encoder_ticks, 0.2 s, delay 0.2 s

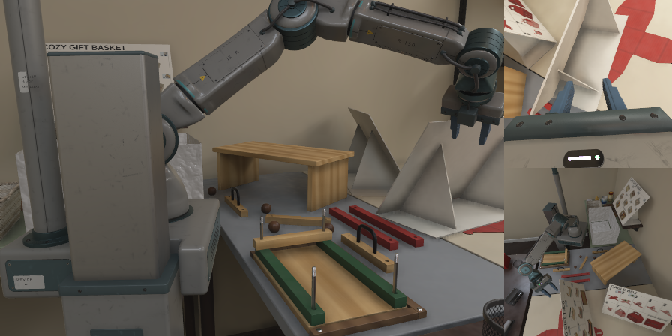R joints 77 48 -34 68 71 72 98, 134 -694 238, 60 -30 -74, -62 -76 -19, 45. Torso joints 605. Base. Camera -739 -210 350, 98 0 -20, 0 -100 -2
2926,2596,1656,2824,2852,2870,3163,45,605,0,0,2048

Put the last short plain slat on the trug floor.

2934,2641,1707,2709,3004,2742,3380,45,605,0,0,2048
